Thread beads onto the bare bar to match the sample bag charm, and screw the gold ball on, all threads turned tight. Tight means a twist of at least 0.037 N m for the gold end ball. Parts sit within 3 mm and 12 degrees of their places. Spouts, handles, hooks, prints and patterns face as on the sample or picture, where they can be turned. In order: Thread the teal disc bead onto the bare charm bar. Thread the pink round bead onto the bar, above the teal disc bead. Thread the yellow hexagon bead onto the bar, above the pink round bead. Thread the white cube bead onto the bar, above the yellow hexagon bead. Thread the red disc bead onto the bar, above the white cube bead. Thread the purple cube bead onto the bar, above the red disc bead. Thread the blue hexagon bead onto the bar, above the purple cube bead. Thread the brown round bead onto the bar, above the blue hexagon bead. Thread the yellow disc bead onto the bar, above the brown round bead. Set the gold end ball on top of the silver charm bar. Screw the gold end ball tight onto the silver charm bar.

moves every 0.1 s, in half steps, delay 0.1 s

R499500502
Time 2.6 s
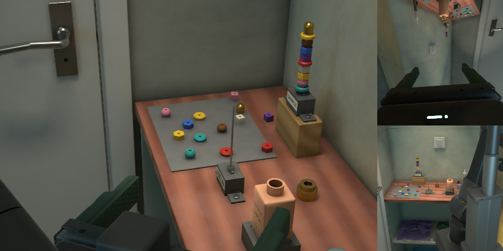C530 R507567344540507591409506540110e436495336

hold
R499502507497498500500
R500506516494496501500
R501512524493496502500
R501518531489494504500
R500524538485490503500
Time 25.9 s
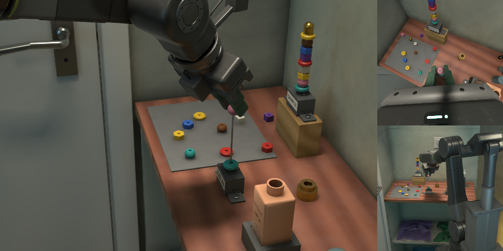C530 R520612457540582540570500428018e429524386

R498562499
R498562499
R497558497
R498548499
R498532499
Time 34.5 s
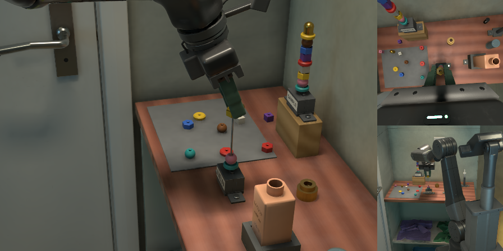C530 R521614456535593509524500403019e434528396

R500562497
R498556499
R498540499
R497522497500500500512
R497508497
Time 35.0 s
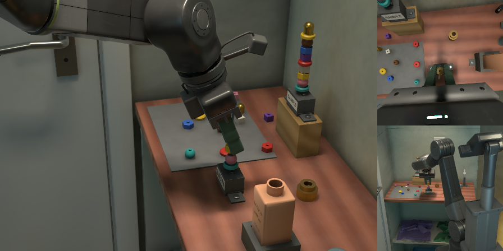C530 R521628456535593509524500403019e437530400

hold
hold
hold
hold
hold
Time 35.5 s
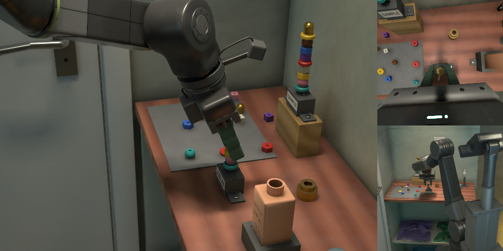C530 R520629456535593509524500403031e437530400

hold
R478494495
R456488498500500500495
R443480526501496498500
R448480561501492498500
R477490589501488498500
R510498603501486498500
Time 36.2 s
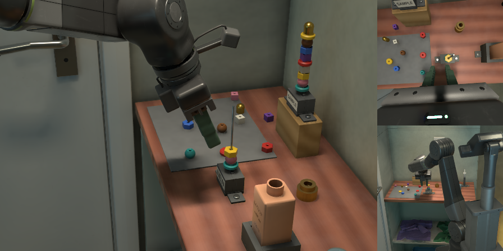C530 R510626462536593511527500404026e431528399

R531506605501486498500
R541510602501486498500
R545516600503486497500
R544522595503488497500
R540528578503490497500
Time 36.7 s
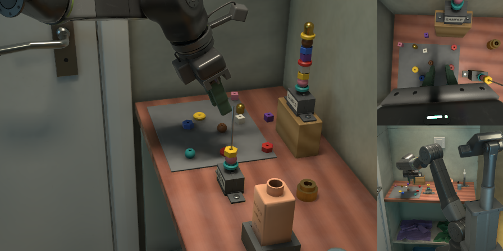C530 R518628491536592516539500408026e440540418

R535530562503492497500
R524528537501494498500
R512524517
R505512504501498498500
hold
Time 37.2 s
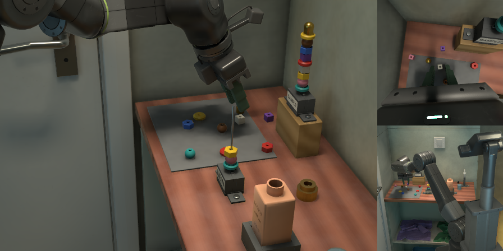C530 R526636506536592518545500411026e447552430

hold
hold
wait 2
R501496496
hold
hold
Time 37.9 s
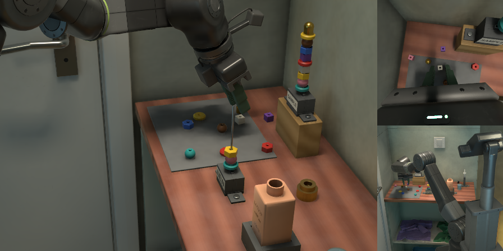C530 R526636506536591519546500411026e447552430

hold
R500510500
R502522501
R504528501
R504524501
R503520500
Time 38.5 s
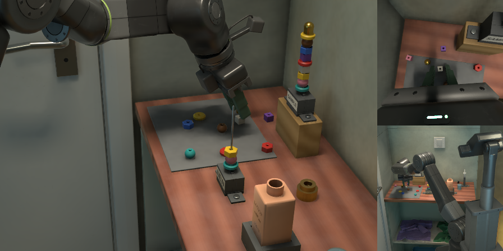C530 R527641506536591519546500411026e448554431

R501514498
R501506498
hold
hold
R500496497502500501485
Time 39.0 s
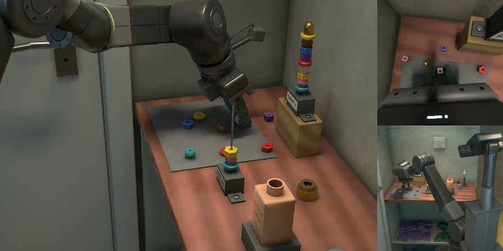C530 R527644507536591519546500411026e449556432

hold
R500498497500500500500
hold
hold
hold
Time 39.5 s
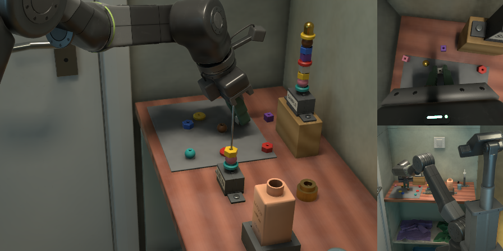C530 R527644506536591519546500411014e449556432

hold
R500498497500500500496
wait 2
R499482494
R499462489
R496440473500504500500
R494430457500506500500
R492426440500508500500
R489428427500510500500
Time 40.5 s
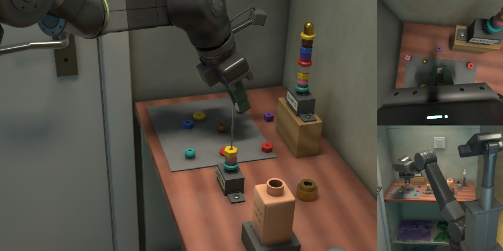C530 R527633501536591518544500410014e446549426

R489434422500512500500
R487438417500512500500
R488442416500512500500
R488444413500512500500
R488450413499512502500
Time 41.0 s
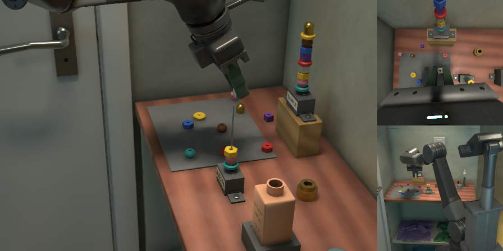C530 R524616480538591515534501406014e439535410

R488454413499512502500
R489464424500508500500
R491472438498506499500
R494486457
R496496473500504500500
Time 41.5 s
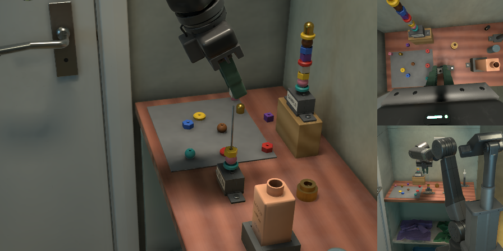C530 R521604458539591511525500403014e431526393

R496500486
R499500494500500500500
hold
R498498499
hold
